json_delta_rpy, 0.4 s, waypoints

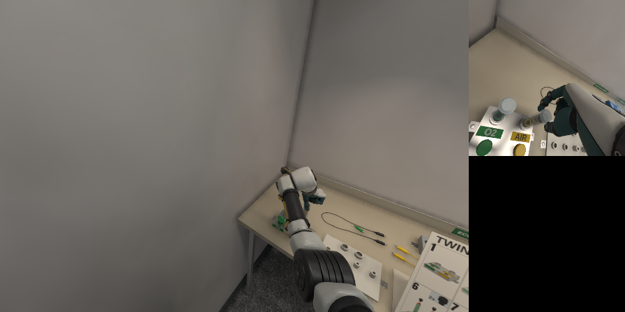R 686 -231 154, -1 1 -100, 67 -74 -2, 3, tips 0 34 124, 29 58 125, 7 45 70, -10 42 62, -21 40 57. Base. Camera 84 10 719, 86 12 -49, 14 -99 0

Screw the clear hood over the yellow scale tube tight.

{"arm": {"position": {"x": 0.3, "y": -0.6, "z": 0.0}, "grip": 0.00, "thumb": {"thumb_x": 15.9, "thumb_y": 11.5, "thumb_z": -3.5}, "index": {"index_x": -8.7, "index_y": -11.5, "index_z": -5.4}, "middle": {"middle_x": 0.0, "middle_y": 0.0, "middle_z": -0.8}, "ring": {"ring_x": -0.1, "ring_y": -0.1, "ring_z": -0.7}, "little": {"little_x": 0.3, "little_y": 0.0, "little_z": 0.2}}, "base": {"forward": 0.1, "left": 0.1, "turn_left": 0.0}}
